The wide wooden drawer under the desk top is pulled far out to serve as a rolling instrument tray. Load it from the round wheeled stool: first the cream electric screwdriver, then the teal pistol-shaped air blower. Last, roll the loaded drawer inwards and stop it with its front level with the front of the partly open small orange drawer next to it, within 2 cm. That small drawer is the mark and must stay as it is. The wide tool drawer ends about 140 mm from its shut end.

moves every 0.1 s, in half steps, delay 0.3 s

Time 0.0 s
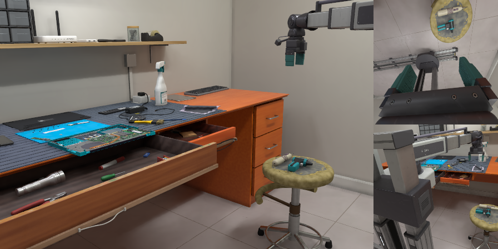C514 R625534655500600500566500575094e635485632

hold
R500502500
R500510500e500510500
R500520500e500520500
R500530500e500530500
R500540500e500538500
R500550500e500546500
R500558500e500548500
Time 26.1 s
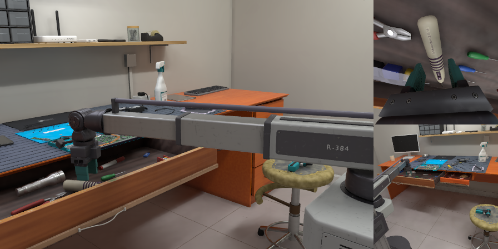C514 R416611516501600500520500598051e439562506

R500474500e500474500
hold
hold
hold
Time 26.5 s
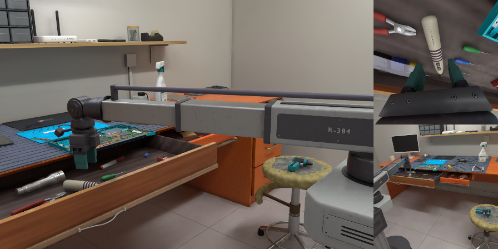C514 R416600516500600500520500598051e439551506

hold
hold
B500492500
B500478500
B500462500
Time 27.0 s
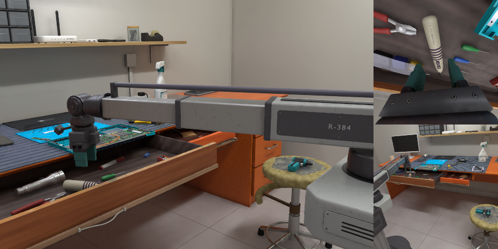C514 R416600516500600500520500598051e439552506

B499452500
B499448500
B501451500
B501459500
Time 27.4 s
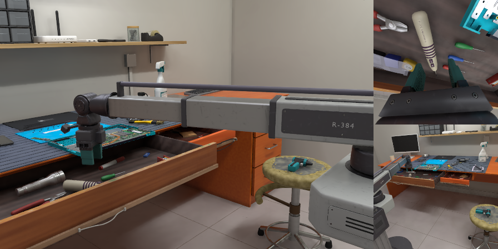C514 R421600522501600500520500598051e444552513

B499474500
hold
hold
hold
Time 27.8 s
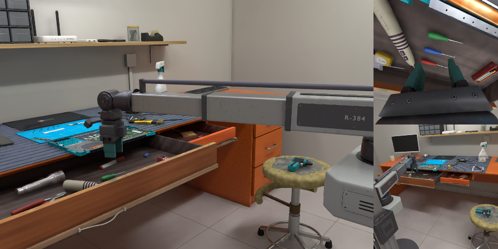C514 R436600539500600500520500598051e458552529

hold
hold
hold
hold
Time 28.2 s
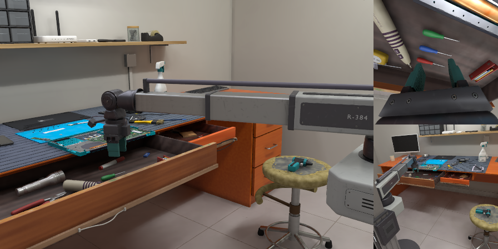C514 R437600540500600500520500598051e460552530

R526500516500496500527
R553500534500492500500
R578500551500488500500
R588500558500486500500
R596500563500484500500
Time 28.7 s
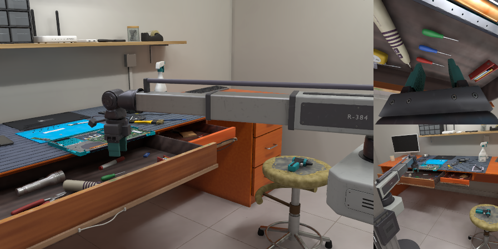C514 R439600541501600500519500598051e461552531

R597500564500484500500
R596500563500484500500
R596500563500484500500
R597500564502484499500
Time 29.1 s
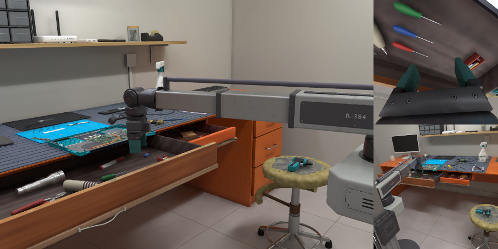C514 R456600552500600500509500600078e478552540

R596500563501486497500
R597500564501486497500
R597500564500484500500
R596500563500484500500
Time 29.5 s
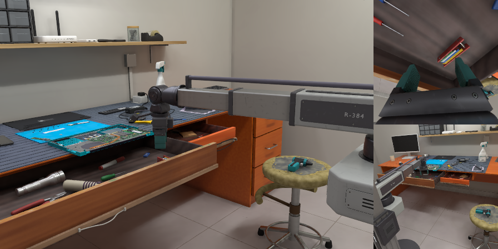C514 R476600565500600500498500600078e497552551

R596500563500484500500
R595500564502486499500
R595500564502486499500
R597500564502484499500
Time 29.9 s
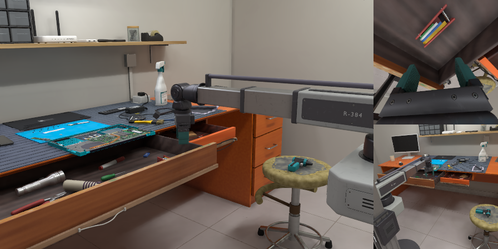C514 R497600578500600499486501599078e515552561

R597500564500484500500
R596500563499484498500
R596500563501486497500
R596500563502486499500
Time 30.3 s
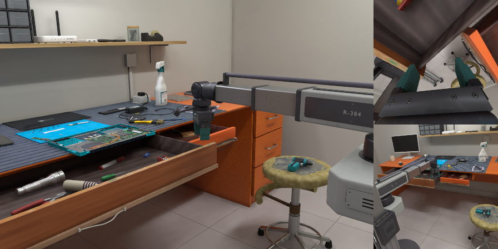C514 R517600591500600500476500597078e533552572

R596500563500484500500
R596500563500484500500
R597500564502484499500
R597500564502486499500
